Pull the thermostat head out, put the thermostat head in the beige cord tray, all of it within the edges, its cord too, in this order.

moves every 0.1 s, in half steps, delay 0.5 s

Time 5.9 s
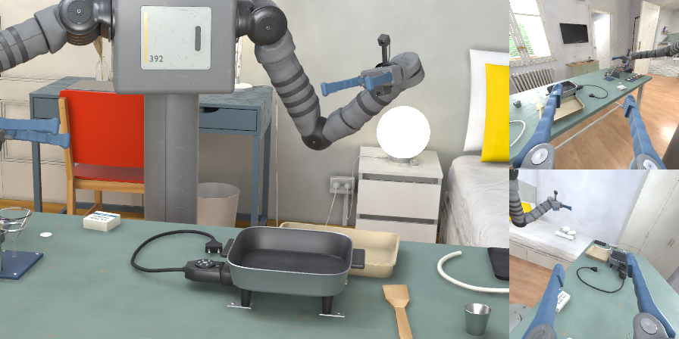C516 R407599662600507504507457410124e315584738 L558582740431507428431524568124e550631825

hold
R505502497500500502500 L498502491502498498500
R510504490501502504496 L493508478508494500495
R521510478500506508500 L484516453515488497500
R532514466501508513500 L477524431523482497496
R540520458502510517500 L472528414530478494500e504506466
R545522455502512519495 L471532403534474495496e509502459
R547522453502512519500 L467534400536472494500e516498455
R547522453502512519497 L467534400536472494496e523494452
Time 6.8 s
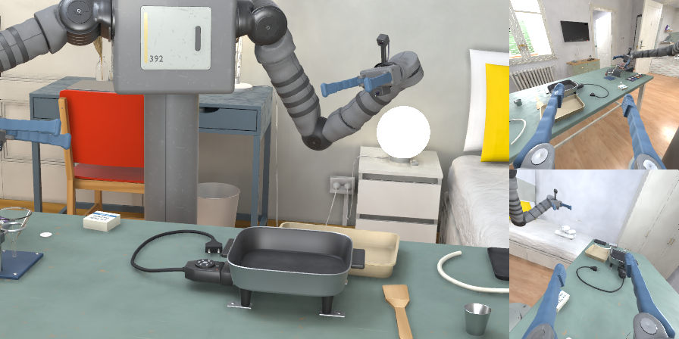C516 R408599662600508504507457410120e316584738 L558583738433509427430523567119e550631824

R548522451502514519500 L467534400536472494500e533488446
R548522451501514521500 L467534402536472494496e538482439
R550522452501514521500 L462536403536472494500e544476432
R550524452503514521494 L460536405537472492496e552466426
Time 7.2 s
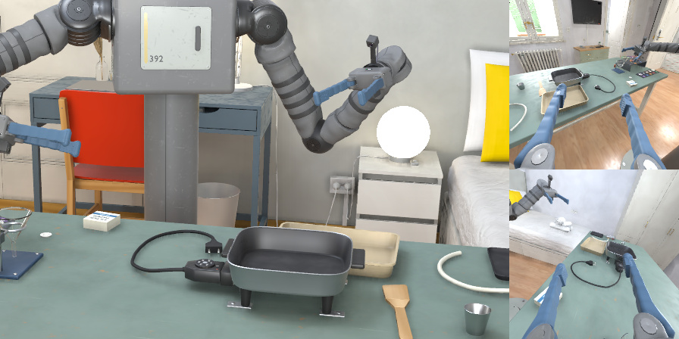C516 R415602655598518498506459409115e319586734 L553588724442524422422514562111e551632819

R552524452503514521500 L458536404537472492500e572446426
R552524452503514523497 L458536406537470492495e589424424
R556524453501516525500 L454540405536470494500e593406414
R556524451503516525496 L451542409536472494494e581398397
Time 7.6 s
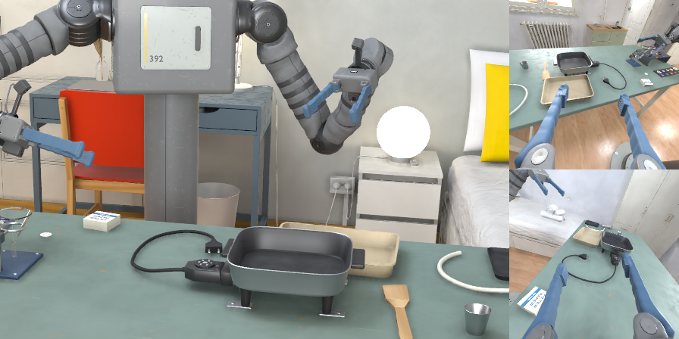C516 R424607645595530491504461408112e325586726 L546595705457545422413503549103e557629807

R560526450503518525500 L445544410536472494500e558396378
R565526449502518527495 L440546411536472494493e531402361
R570528452504518530500 L432550413534472493500e512400355
R575528451503520531495 L425552415534474495493e492400355
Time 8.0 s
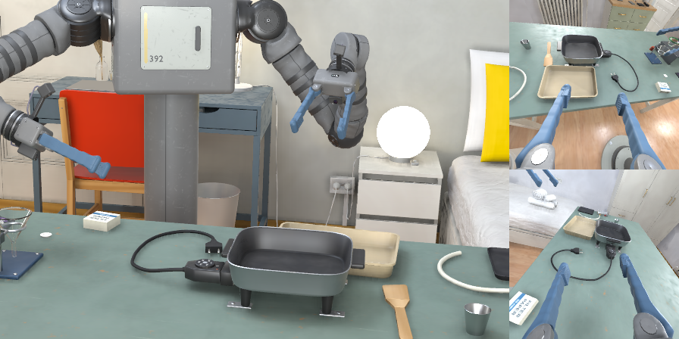C516 R432610638590541486502463407103e329585720 L539600691470562427407499537094e567622797

R578530454503520533500 L416552426532476495500e472406360
R581530457502522535495 L407552438528478496493e453422371
R583530461504522538500 L398552452524482495500e438442384
R584528466504524538496 L389554465521484497493e427458397
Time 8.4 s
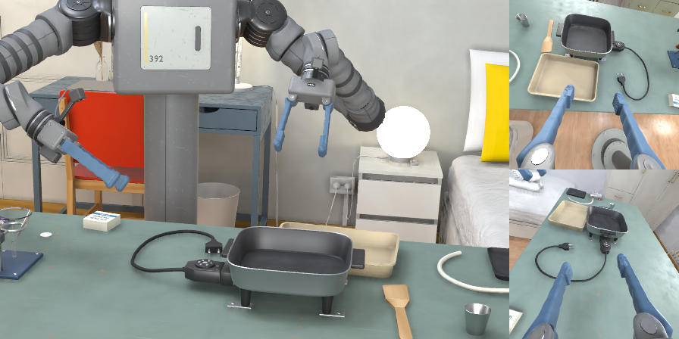C516 R443615630582554479498465406094e338583711 L528608675484577438402496521081e578605777

R585530470504524538500 L385556474519486498500e421464406
R584532472504524538500 L384558476517488498497e417460414
R581542469503520533500 L399566475515490497500e422462427
R575556466502516527500 L423578470511492498500e431468441
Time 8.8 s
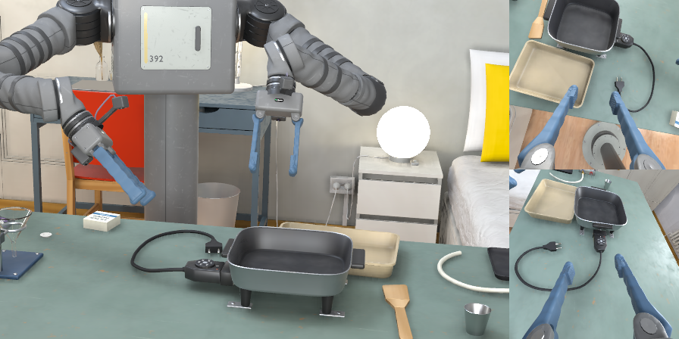C516 R456620622567569472494467406084e351578701 L514617663495587452400497506067e574589753

R558562470500512518500 L449576472506494499500e451478462
R540556476500506510497 L475566476e470486477
R522540484 L489544483e486492491
R510524492
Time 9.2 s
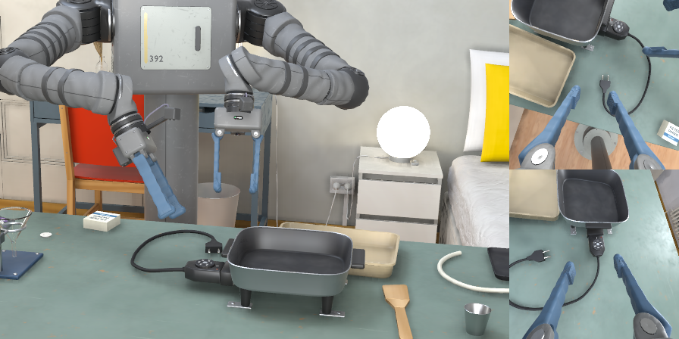C516 R471625616547582467489468406080e372571692 L494626658500592462400499498057e560582736

hold
hold
hold
hold
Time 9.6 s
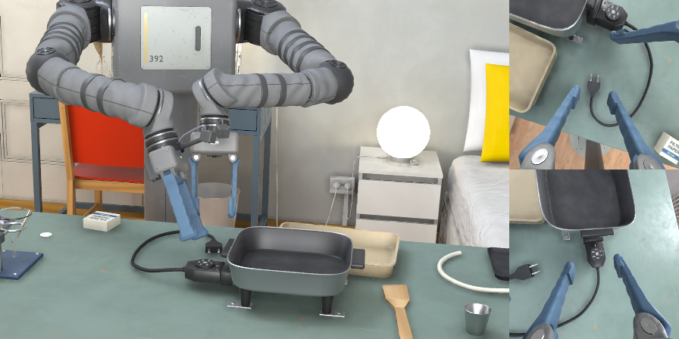C516 R480635611536586465487468406080e396571690 L486639653503594466400501494057e550577727

hold
R505512495498500500487 L501510494500500500493e498496498
R511524488496500501500 L505522489500498500500e495490495
R519538482494500501500 L506534483e492488492
R523542479494498501500 L506540481500498500500e490492492
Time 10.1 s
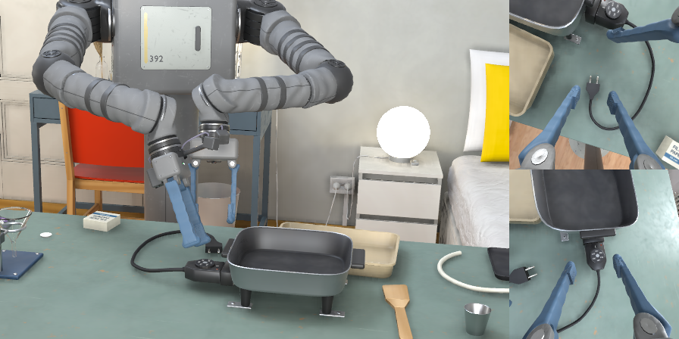C516 R481636610536586465487467406077e397572690 L486640653502594466400500494057e550577727

R521542480494498501500 L506542481e489502495
R519538482 L504540482
R514534485 L503536486
R511528486 L500532490
R508518490 L502522492
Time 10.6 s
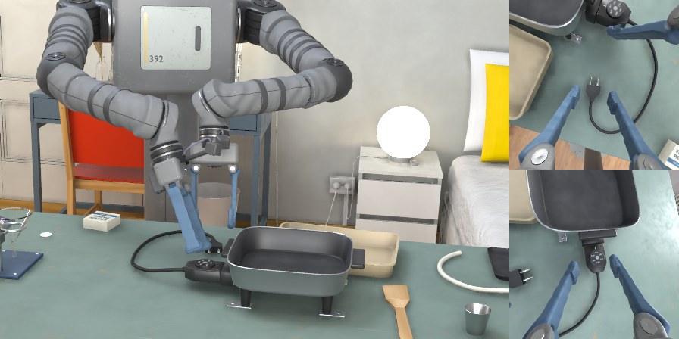C516 R482640609536586463487466407064e400574691 L486643652502594466400500493056e549576727

hold
hold
R498500500500502500460 L500500500500500500460
R498500500500502500460 L500500500500500500460
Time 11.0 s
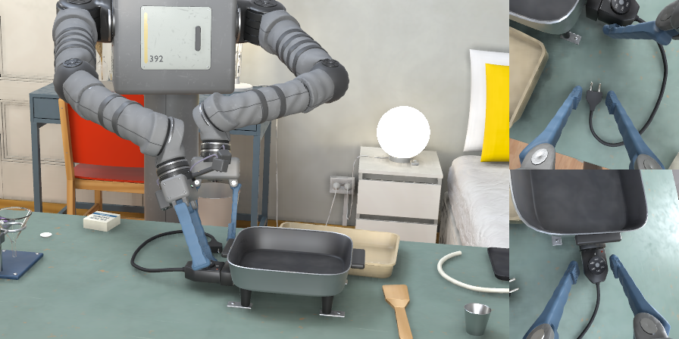C516 R486647605536585462488464408064e410577694 L487651648502594466400500493050e546578726

R500500500500500500460 L500500500500500500460
R500500500500500500460 L500500500500500500460
R500500500500500500490 L500500500500500500466
R500500500500500500490
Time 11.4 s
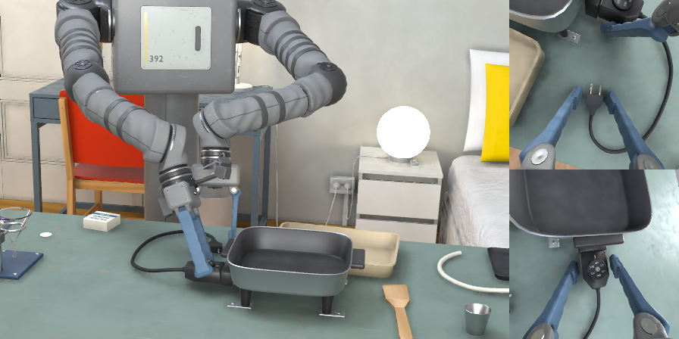C516 R487649604536585461488463408064e413577694 L487653648502594466400500493050e546579726

R500500500500500500490
hold
hold
hold
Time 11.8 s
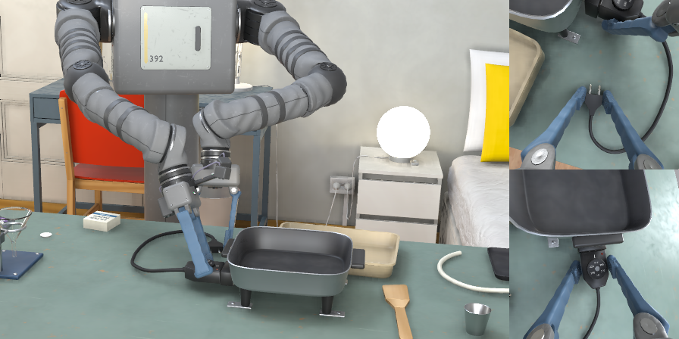C516 R486649604536585461487463408054e413577694 L487653648502594466400500493033e546579726

hold
R489500502 L500492500
R479500503 L500484500
R469500503 L500478500
R458502505 L498476502
R443502508 L498474502
R432502509 L498472500
R422502509 L500472500
R415500512 L502472500
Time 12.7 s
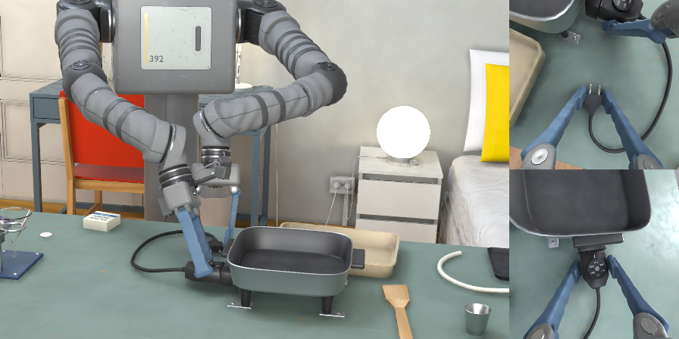C516 R486649604536584461487463408054e410578694 L487652648502594466400500493033e546578726

R421488515501498504500 L516466502
R446468521 L536460502
R476444525500494500500 L571450504500504500500
R497424532500494500500 L595446505500506500500
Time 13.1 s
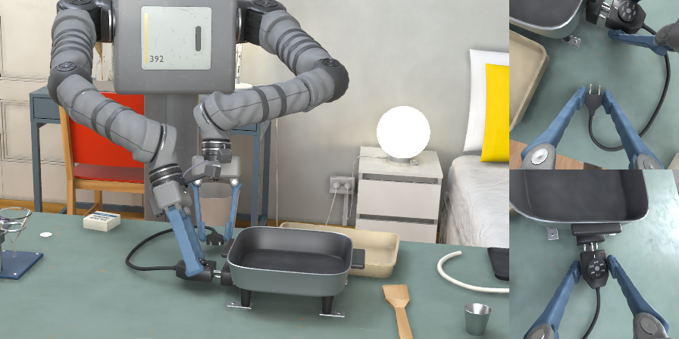C516 R481649605537584461487463408054e402579693 L487648648502594466400500493033e547576726

R512412536500492500500 L612442505500508498500
R520406537498492500500 L620442505500508498500
R530412538498488500500 L622444503500510498500
R548422542496486499500 L623450499500512498500
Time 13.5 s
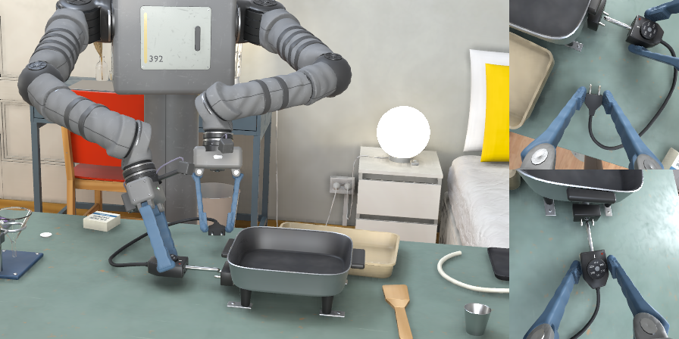C516 R468647607536585461488463408054e387578692 L489642648502594466400500493033e549572726

R573440547496482499500 L626462496500514498500
R595458550494478499500 L625472491499518496500
R611476552495476497500 L619484490497522495500
R622488552493474496500 L614490487497524495500
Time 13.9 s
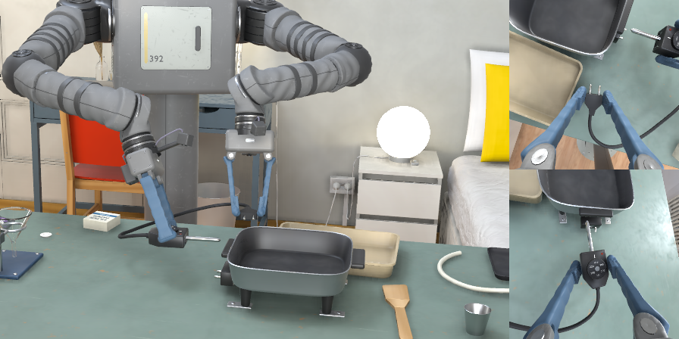C516 R469633613538584461491462408054e379571691 L507633648502594465400501497033e562566732

R625494553493474496500 L610494486497524497500
R626498551493474496500 L610494486497524497500
R626498551493474496500e586514509 L610496486495522497500
R626498551493474496500 L608496485495524495500
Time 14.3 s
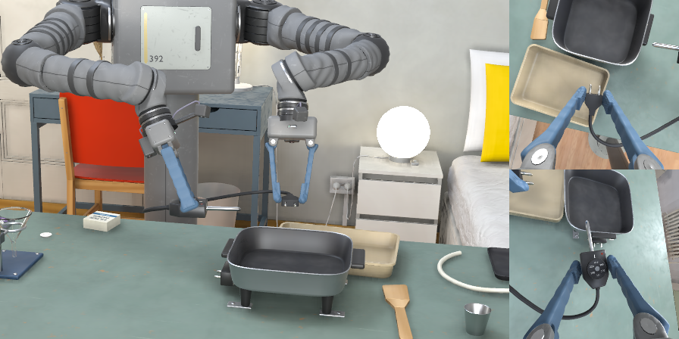C516 R480622621542583463499459409054e382566689 L528626647500594465400502505033e573562740

R626496551491472496500 L601496480495524495500
R629496548491470496500 L592496474495526495500
R628498541489466493500 L569498456495530495500
R628498533490464492500 L546502441495534495500
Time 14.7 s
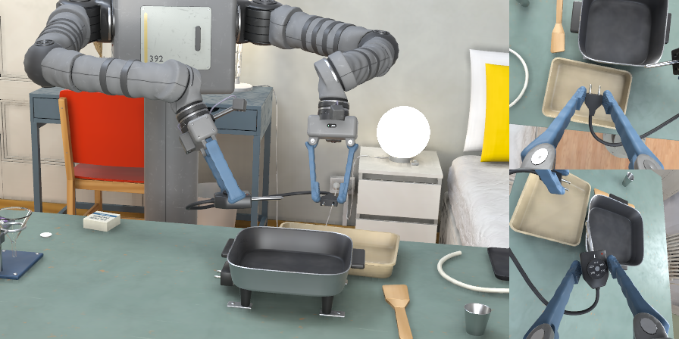C516 R501621629548581466512456411054e395566689 L547624645497593464402504519033e578561747

R621498525490462492500 L520504429493536494500
R611496517490462490500 L505504425493536494500
R589498514492468492500 L496502436493530494500
R564500508493478494500 L495502452495522495500
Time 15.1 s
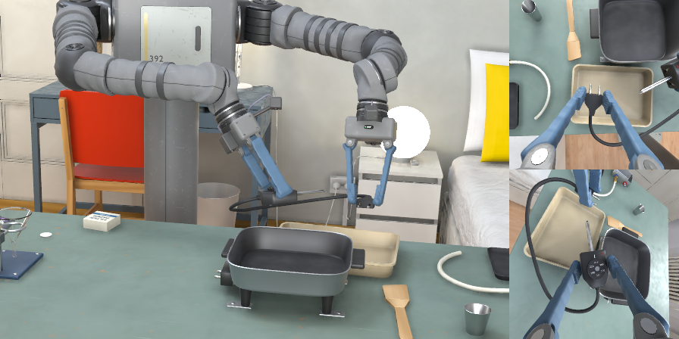C516 R522620637555578471525452416054e411568691 L564624641494592462406507533033e580561749

R536500506495488497500 L496500472
L499500487
hold
hold
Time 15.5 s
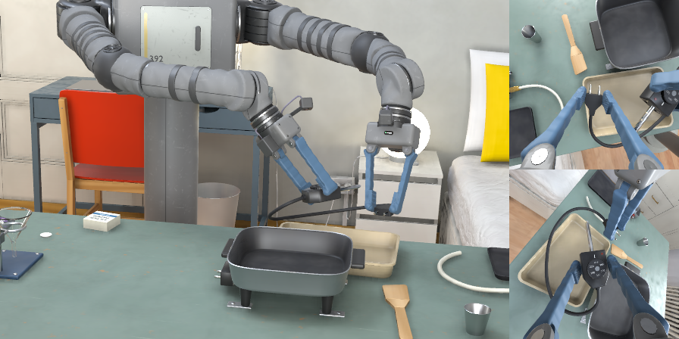C516 R544620642564575481541446426054e431569699 L570624630487591461414510551033e571561739

R500500500
hold
L500500500
hold
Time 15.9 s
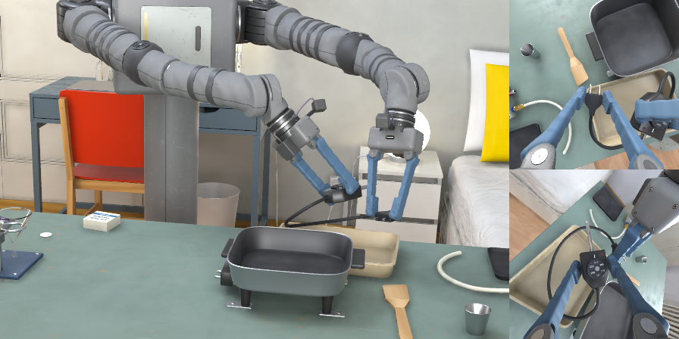C516 R552620643567572485546443433054e443567706 L569625624486591461420513559033e563561732

R498508502 L498508502
R495524503 L495524503
R492542506 L492544506
R490558510 L490558510
R489564512 L489564512
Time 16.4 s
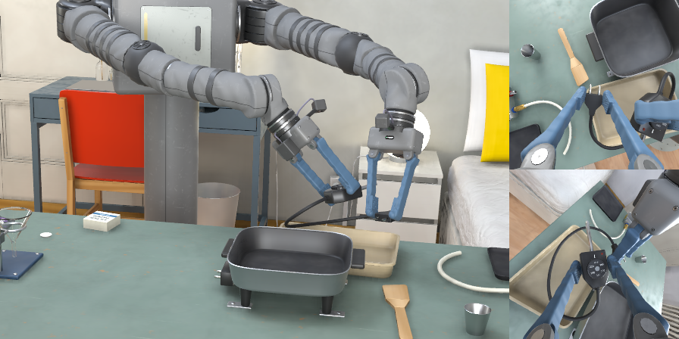C516 R552620643568572485546442433054e444567706 L569625624486591460420513559033e563561732

R489566512 L491564512498502502500
R489562512 L491562514
R491560514 L493560515495504503500
R493554515 L493554515
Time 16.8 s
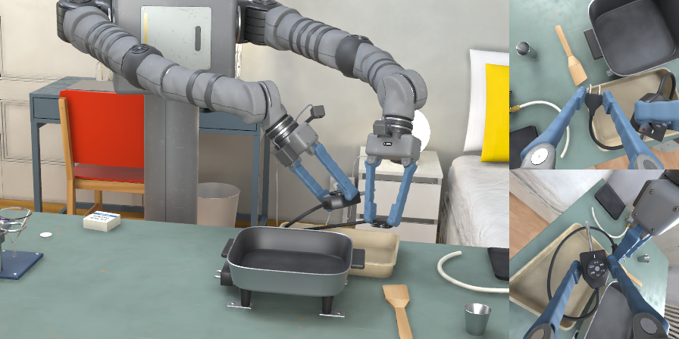C516 R551625644568572485546443433054e443569706 L568629625486591460420513559033e563563732

R493550513 L495548513495502503500
R493542511 L495540511497502503500
R494536509 L496536509
R496526507 L496528507498502502500
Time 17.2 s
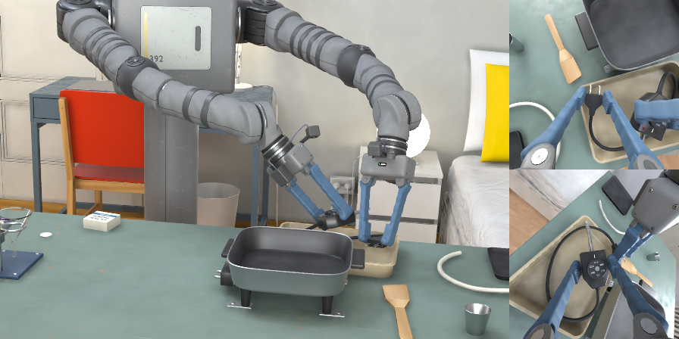C516 R549637646568572485546442433054e440577706 L566641627485590460421513559033e565570735

R497516503
hold
hold
hold
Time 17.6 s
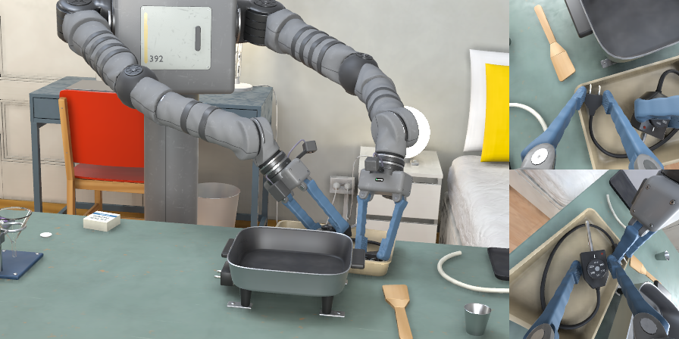C516 R548644648568572485546442433054e439581707 L565648629483589458421513560033e566574738

hold
hold
R500500500500500500511 L500500500502500500511
hold
hold
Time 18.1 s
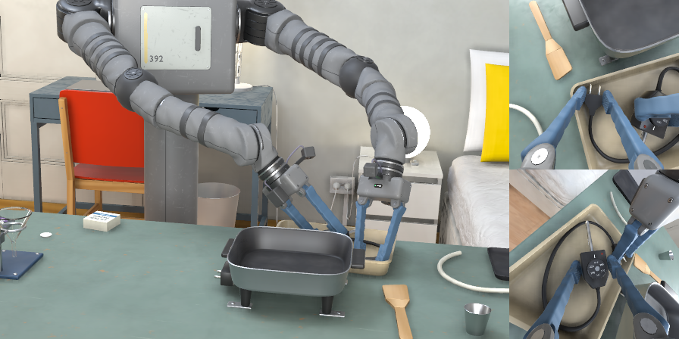C516 R548647649568572485547442433054e438582708 L565651630482589457422513561033e567576739

hold
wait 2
R498494500 L502494500
R494482501 L502478502
R487464503 L503460505
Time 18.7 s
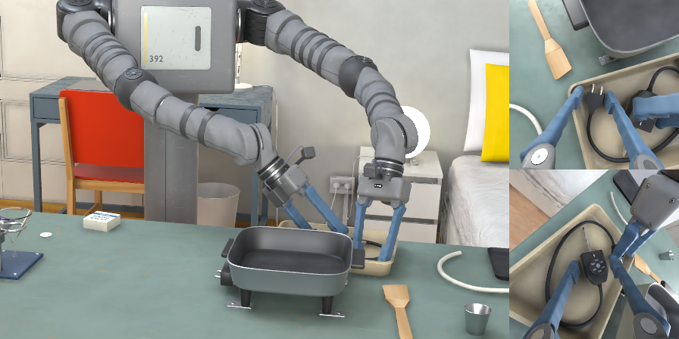C516 R548646649568572485547442433065e439582708 L565651630482589458422513561044e566576738

R480452506 L503444507
R473442510500500500506e435490461 L506434512500500500508
R465436519 L510420519
R457428529502500498517 L516408530500500500523
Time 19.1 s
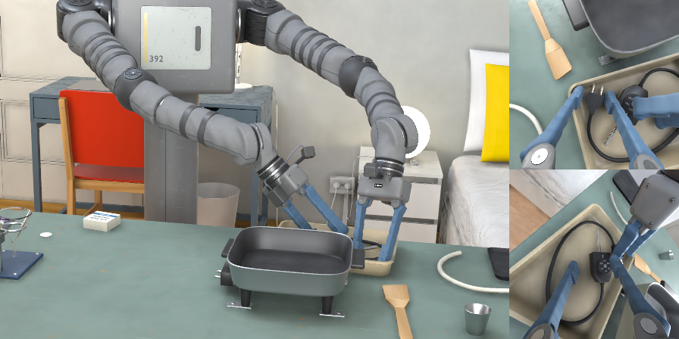C516 R548646649567572485547442433065e438582707 L565650630482589458421513561044e566576738

R448428538 L522398540
R445428545502498500523 L526396547500500500513
R446430547 L526398547
R454440541502498500504 L523412542502500502504
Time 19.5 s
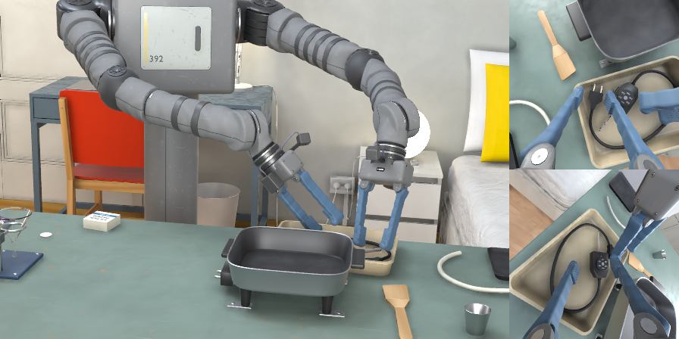C516 R544638650567572484546442433065e430581702 L566641631482589458421513561045e570572740

R464454531 L517434533
R477472519 L512458521
hold
hold
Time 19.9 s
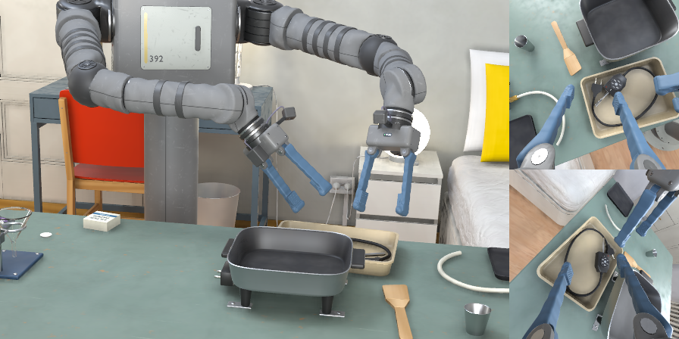C516 R535624657568572484546442433091e411576694 L570622639483589457421514560080e581561750

R500500502
hold
hold
hold
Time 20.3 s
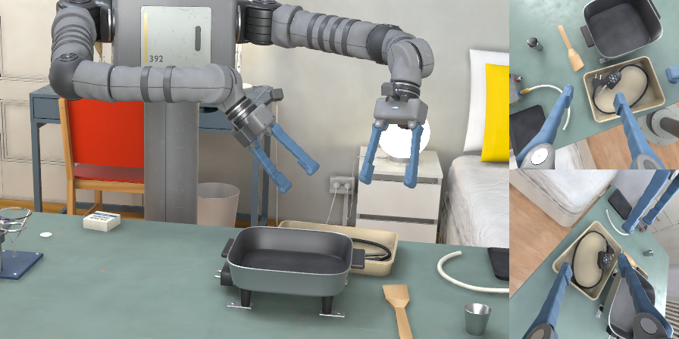C516 R530618661568572485546442432095e405573691 L573613643482589458421513560084e584557754

hold
hold
hold
hold
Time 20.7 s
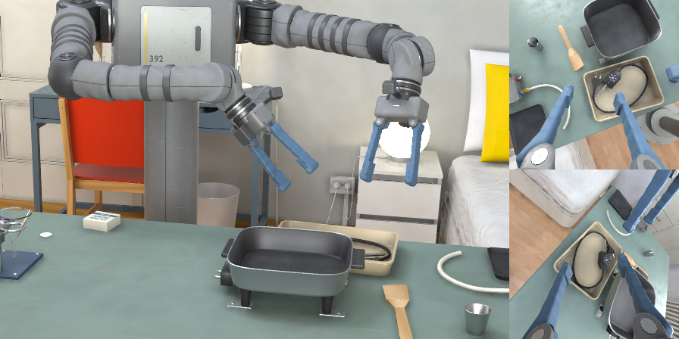C516 R530618661568572485546443432095e405573691 L573612643482589458421512560084e584557754

hold
hold
hold
hold
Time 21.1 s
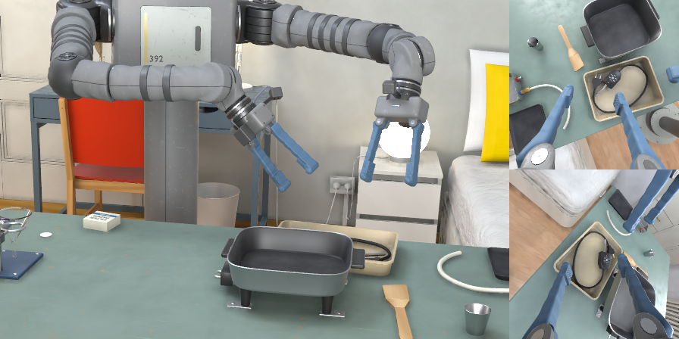C516 R530618661568572486546443432095e405573691 L573612643482589458421512560084e584557754

done
